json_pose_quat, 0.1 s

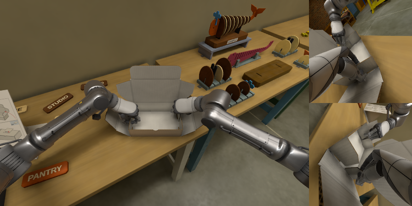R 622 -127 51, 56 0 -83, 2 100 2, 0, tips 19 44 121, 19 58 123, 7 48 68, -11 46 61. L 561 108 41, 8 0 -100, -4 100 -1, 0, tips 19 -44 122, 20 -58 123, 7 -49 68, -11 -47 60. Base. Head 0 47. Camera 133 -1 637, 68 0 -73, -1 -100 0
{"right": {"position": [0.622, -0.127, 0.051], "rotation": [0.293, 0.015, 0.956, 0.006], "gripper": 0.000, "thumb": [0.019, 0.044, 0.121], "index": [0.019, 0.058, 0.123], "middle": [0.007, 0.048, 0.068], "ring": [-0.011, 0.046, 0.061]}, "left": {"position": [0.561, 0.108, 0.041], "rotation": [0.040, -0.018, 0.999, -0.003], "gripper": 0.000, "thumb": [0.019, -0.044, 0.122], "index": [0.020, -0.058, 0.123], "middle": [0.007, -0.049, 0.068], "ring": [-0.011, -0.047, 0.060]}, "base": [0.000, 0.000, 0.000], "head": [-0.006, 0.818]}

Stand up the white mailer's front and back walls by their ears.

{"right": {"position": [0.622, -0.128, 0.046], "rotation": [0.291, 0.015, 0.957, 0.005], "thumb": [0.021, 0.070, 0.108], "index": [0.026, 0.032, 0.105]}, "left": {"position": [0.568, 0.109, 0.028], "rotation": [0.028, -0.018, 0.999, -0.003], "thumb": [0.022, -0.070, 0.107], "index": [0.025, -0.033, 0.105], "middle": [0.007, -0.048, 0.068]}, "head": [-0.003, 0.819]}
